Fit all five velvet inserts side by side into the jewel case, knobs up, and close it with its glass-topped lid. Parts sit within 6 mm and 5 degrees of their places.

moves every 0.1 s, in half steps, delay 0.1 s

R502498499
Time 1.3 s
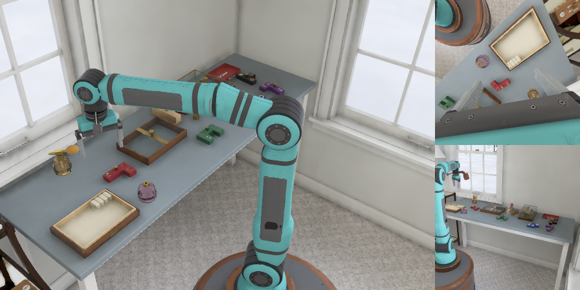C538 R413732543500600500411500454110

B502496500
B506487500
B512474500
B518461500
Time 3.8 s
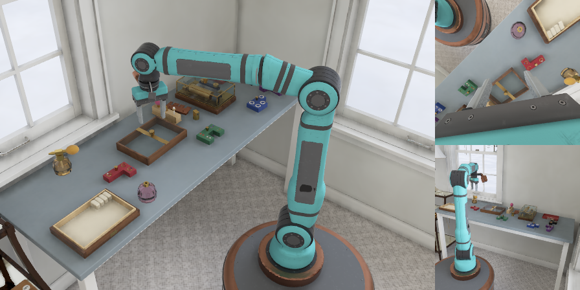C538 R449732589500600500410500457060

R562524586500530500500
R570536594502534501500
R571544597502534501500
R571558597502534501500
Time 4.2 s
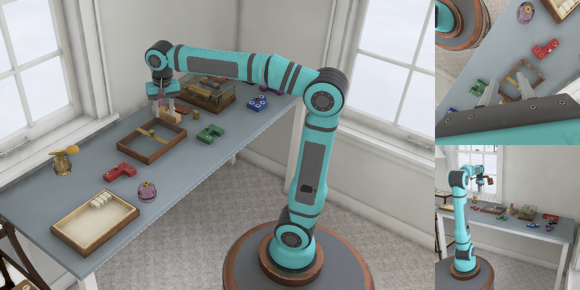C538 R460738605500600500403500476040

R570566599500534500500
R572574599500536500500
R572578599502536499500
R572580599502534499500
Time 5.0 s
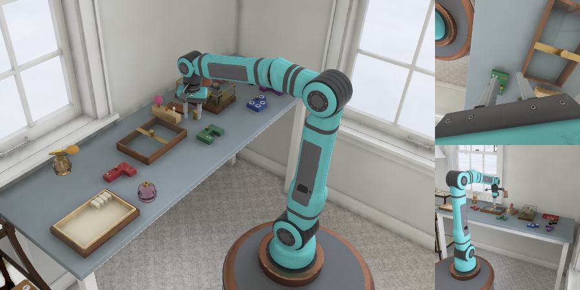C538 R482763637500600499401500515040

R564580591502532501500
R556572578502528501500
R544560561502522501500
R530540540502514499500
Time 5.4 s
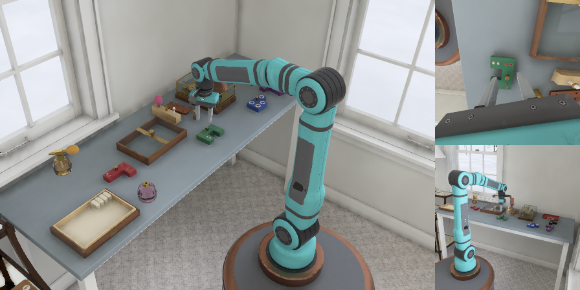C538 R493777652499600499405500532040

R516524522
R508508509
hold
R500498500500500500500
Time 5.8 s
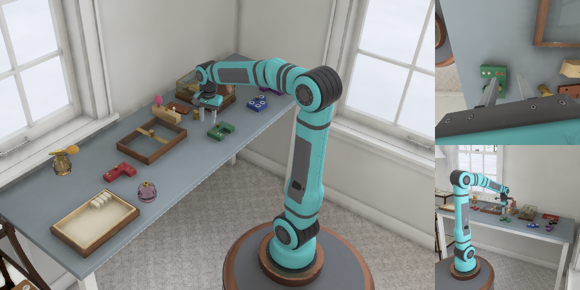C538 R496781656500600500407500537040

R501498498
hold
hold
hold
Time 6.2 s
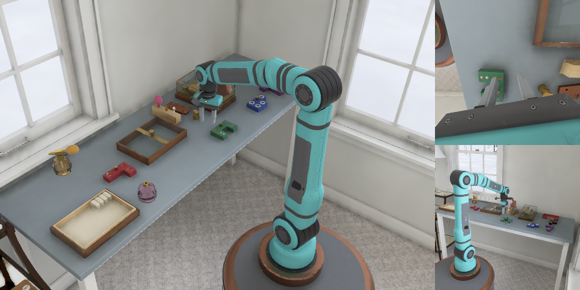C538 R496782656500600500407500537040

hold
R502496499
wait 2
R504492499500502500500
R510486503500506500500
R524478509500512500500
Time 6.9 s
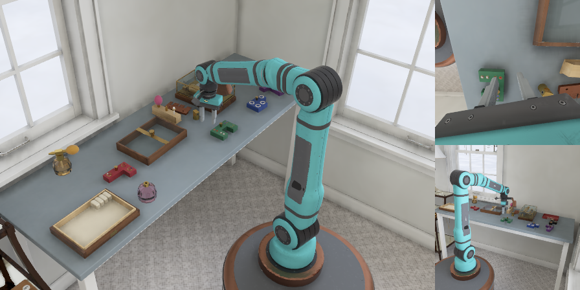C538 R496781656500600500407500537040

R538476518500520500500
R551482526500528500500
R558494530500532500500
R554510529500530500500
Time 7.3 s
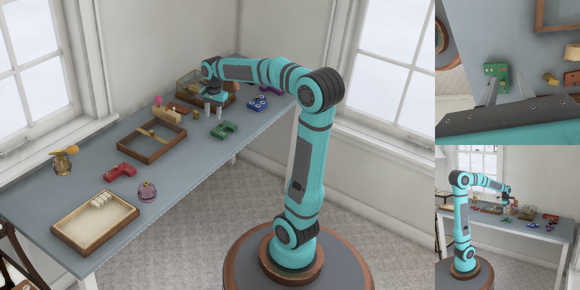C538 R502778660500600500413500548040

R547518523500526500500
R531518514500518500500
R519512508
R508506502501504498500
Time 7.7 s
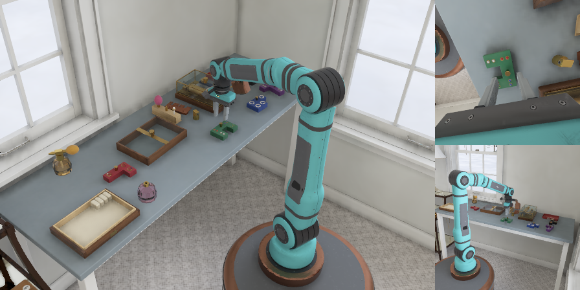C538 R510781664499600499421500561040

hold
hold
hold
R500514500502500501500
R500530500
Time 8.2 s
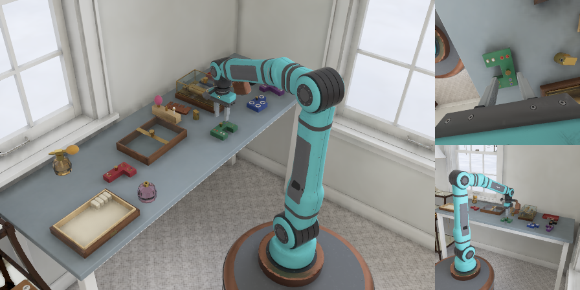C538 R510781664500600499421501562040

R500544500
R501542498500500500486
R501532498
R501522498
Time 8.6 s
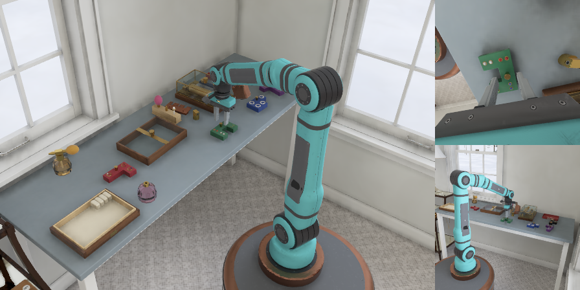C538 R510788664500600500421500562039

hold
R501504498
hold
R501498498502500501474
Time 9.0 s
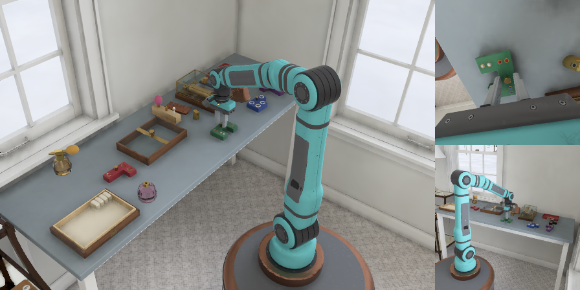C538 R510791664500600500421500562026

hold
hold
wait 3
R502486499
R501470498
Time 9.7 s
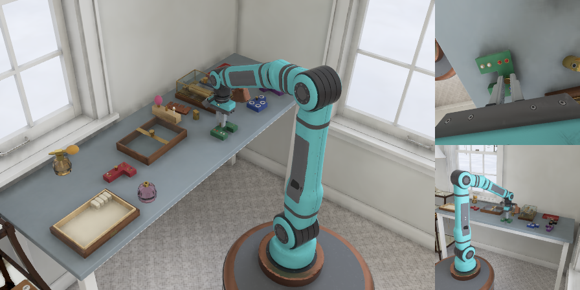C538 R510791664500600501421500562013

R498436493500498500500
R490408484500496500500
R473388465500488500500
R453388440500480500500
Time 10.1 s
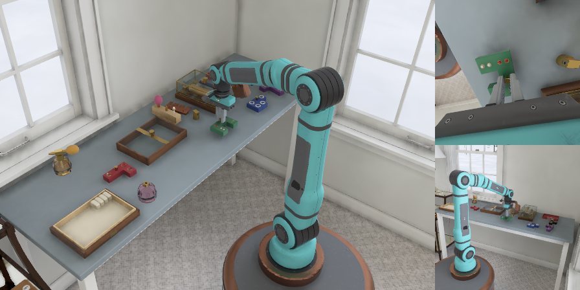C538 R509782663500600501421500561013

R430410414498472501500
R415436393498466501500
R406464382498462501500
R402482376499460502500
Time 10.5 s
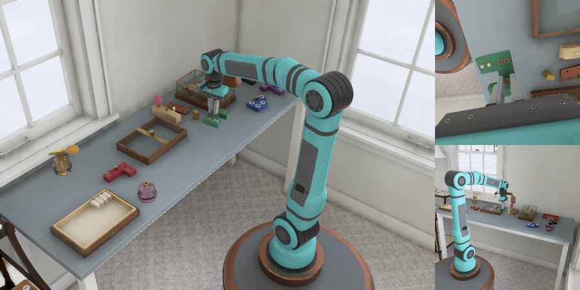C538 R499766651500600501413500549013

R402496376499460502500
R402500376498460501500
R402500376498460501500
R402500376498460501500
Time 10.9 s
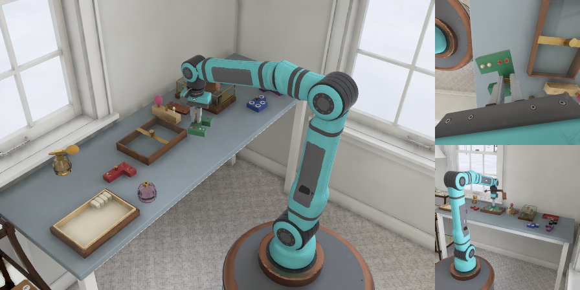C538 R482764630500600501404500527013

R402500376499462502500
R402500376499462502500
R400500376499460502500
R400498376498460501500
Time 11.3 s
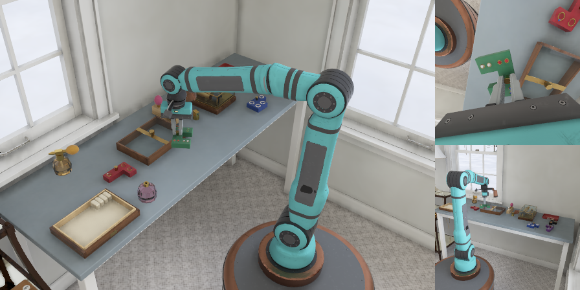C538 R465764609500600501400500504013

R402500376498460501500
R402500376498460499500
R402500376498460501500
R402500376498460501500
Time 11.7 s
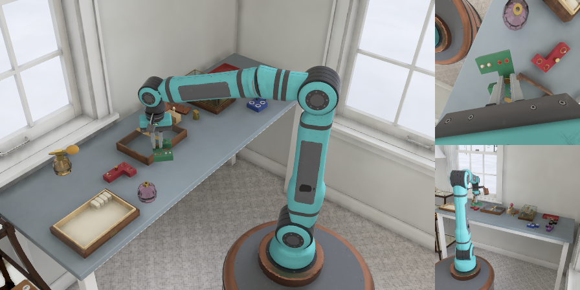C538 R448764588500600501402500480013

R402500376498460501500
R402498376499460502500
R402500376499460502500
R402500376499462502500
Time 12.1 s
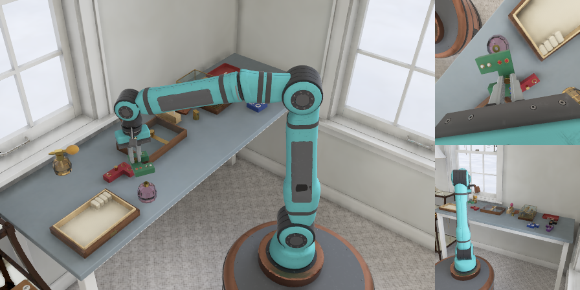C538 R431764567500600500410500457013

R402502376498462501500
R402510376498462499500
R405532379498460499500
R410556385499462502500
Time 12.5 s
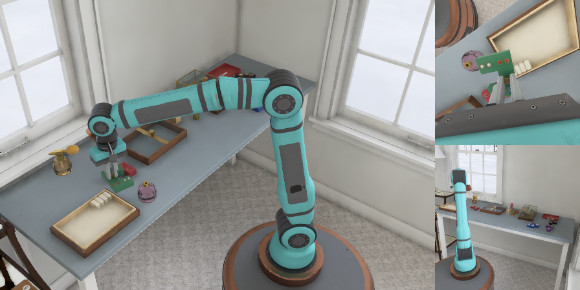C538 R414764546500600500422500438013

R423574402499468502500
R440574423499476502500
R463558451498486501500
R479536473498492501500
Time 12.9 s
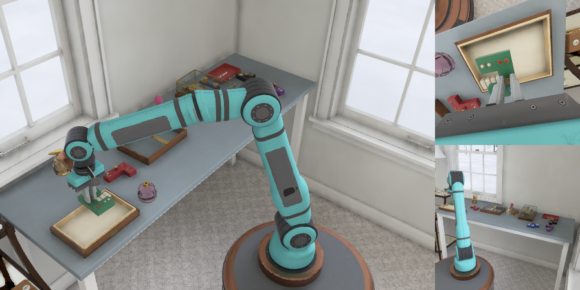C538 R400775528500600501436500423013

R493514489
R497504495500498500500
hold
hold
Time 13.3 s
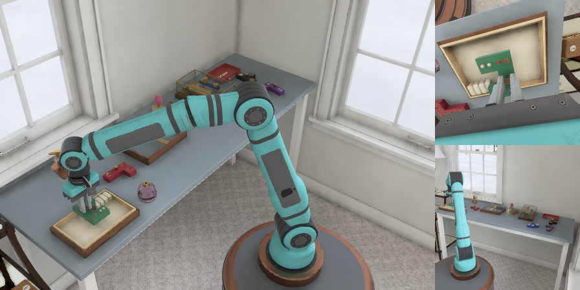C538 R397780525499600499439499421013

hold
hold
hold
R504496501
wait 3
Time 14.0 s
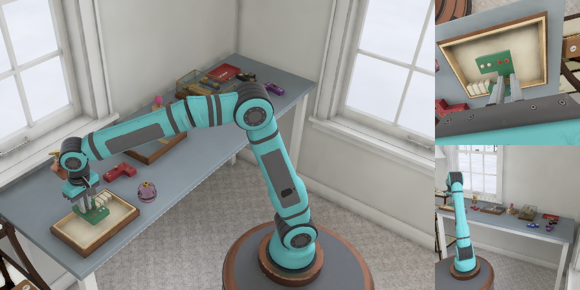C538 R397780525499600500439499421013

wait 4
R502498499
R501502498
R501508498
R501510498
R502510499
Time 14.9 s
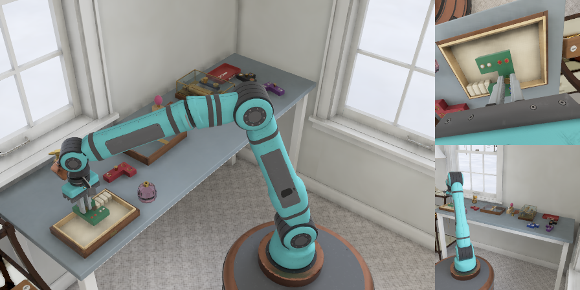C538 R397781525500600500439499421013

R502510499
R502510501
R502512501
R502510501
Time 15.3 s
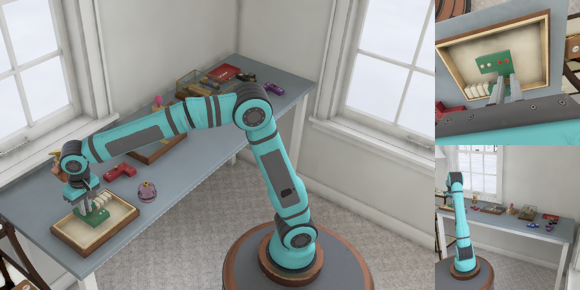C538 R397783525499600500439499421013

R502512499
R502510499
R502512499
R502510499
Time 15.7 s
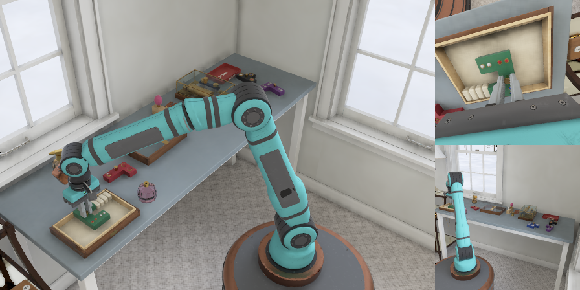C538 R397786525500600500439499421013

R502510499
hold
hold
R502500501500500500512
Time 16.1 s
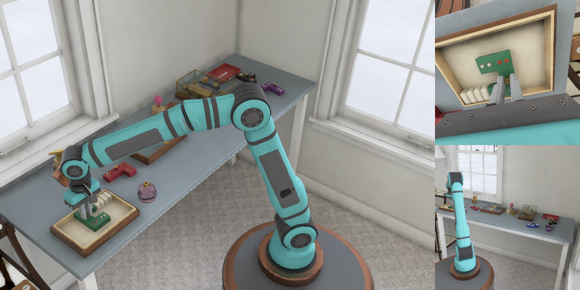C538 R397788525500600500439500421013

hold
hold
hold
R502494499
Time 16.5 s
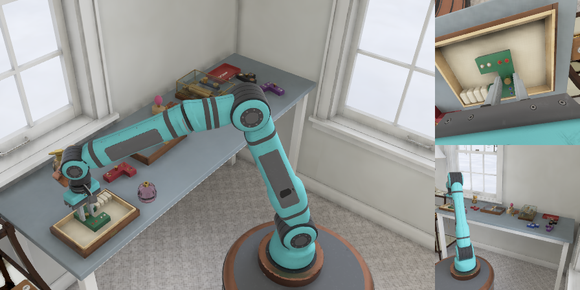C538 R397788525500600500439500421025

R504486499
R504474501
R514444517
R524414539501500502515
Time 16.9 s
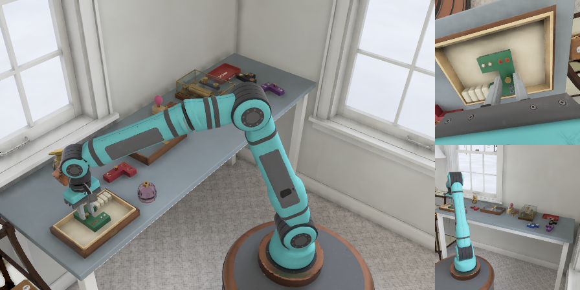C538 R397785525500600500439500421025

R546390575
R566386608500502500500
R582404636
R592430653
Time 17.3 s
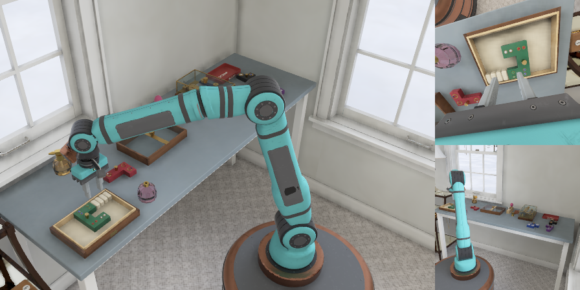C538 R405769539499600500438499421040

R596460659
R599480662502502501500
R599494662
R599498664
